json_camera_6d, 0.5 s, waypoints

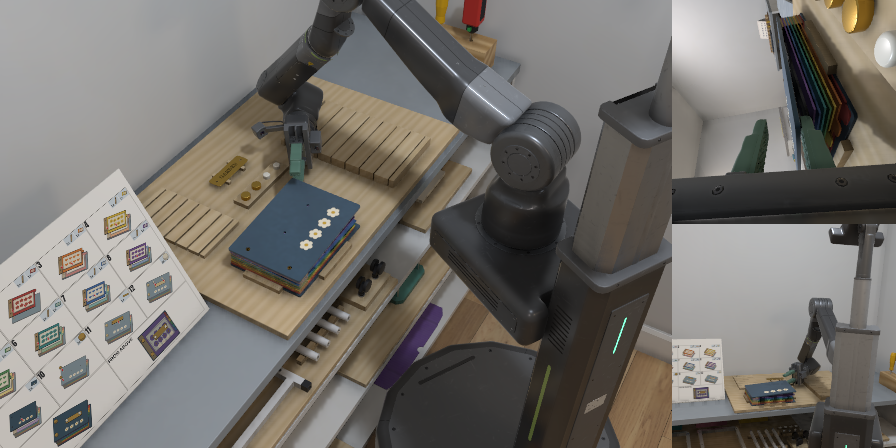R -77 -91 1652, -2 76 -65, 7 64 76, 31. Base. Camera 1961, -1 -72 -69
{"arm": {"position": [-0.077, -0.091, 1.652], "rotation": [-0.997, 0.031, 0.071, 0.075, 0.645, 0.761], "gripper": 0.031}, "base": [0.000, 0.000, 0.000]}

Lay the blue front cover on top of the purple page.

{"arm": {"position": [-0.076, -0.124, 1.663], "rotation": [-0.997, 0.031, 0.072, 0.075, 0.645, 0.761], "gripper": 0.031}, "base": [0.000, 0.000, 0.000]}
